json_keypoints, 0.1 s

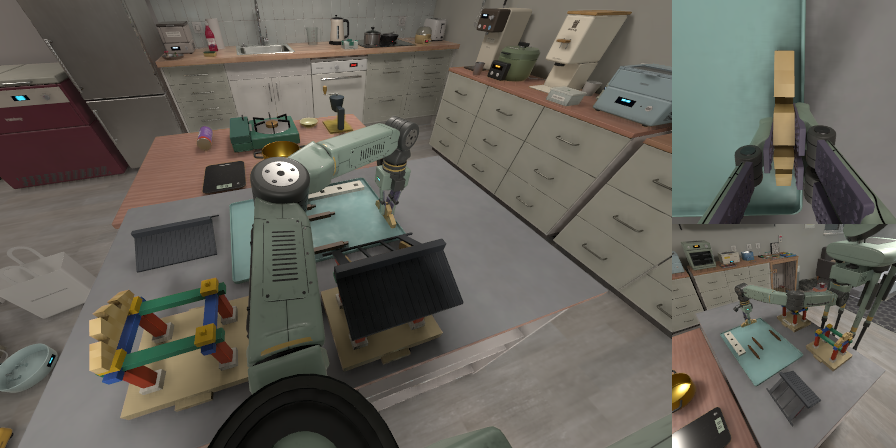R 745 -355 835, -1 0 -100, -1 -100 0, 13. Base. Camera 234 -25 1338, 68 -21 -70, -30 -95 0
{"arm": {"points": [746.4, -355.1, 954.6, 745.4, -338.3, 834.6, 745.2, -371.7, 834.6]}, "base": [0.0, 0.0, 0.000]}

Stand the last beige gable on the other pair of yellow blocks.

{"arm": {"points": [745.0, -352.5, 977.6, 744.1, -338.8, 857.6, 743.9, -366.2, 857.6]}, "base": [0.0, -0.1, 0.000]}
